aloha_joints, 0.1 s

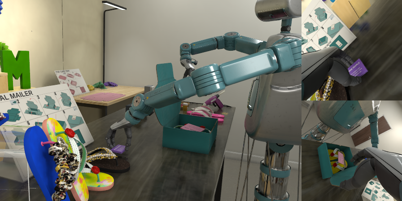R joints 113 41 -124 76 -23 73 65, 478 -195 1160, 14 23 -96, -57 81 11, 71, tips 15 4 124, 21 90 125, 4 90 125. L joints 73 37 -97 58 62 -33 38, 627 316 937, 0 0 -100, -100 1 0, 45, tips 15 -17 124, 21 -77 125, 4 -77 125. Torso joints 439. Base. Camera 156 1267 1337, 33 -92 -19, -94 -35 4
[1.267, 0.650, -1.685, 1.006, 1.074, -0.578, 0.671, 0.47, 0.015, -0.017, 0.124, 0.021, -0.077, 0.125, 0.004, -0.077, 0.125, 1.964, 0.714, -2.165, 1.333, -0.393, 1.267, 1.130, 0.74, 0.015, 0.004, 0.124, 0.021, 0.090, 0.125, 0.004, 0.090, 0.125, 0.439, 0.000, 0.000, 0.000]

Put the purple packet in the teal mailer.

[1.325, 0.785, -1.670, 1.238, 1.010, -0.677, 0.754, 0.32, 0.016, -0.026, 0.123, 0.021, -0.070, 0.125, 0.004, -0.073, 0.125, 1.965, 0.715, -2.165, 1.336, -0.393, 1.265, 1.131, 0.74, 0.015, 0.004, 0.124, 0.021, 0.090, 0.125, 0.004, 0.090, 0.125, 0.439, 0.000, 0.000, 0.000]
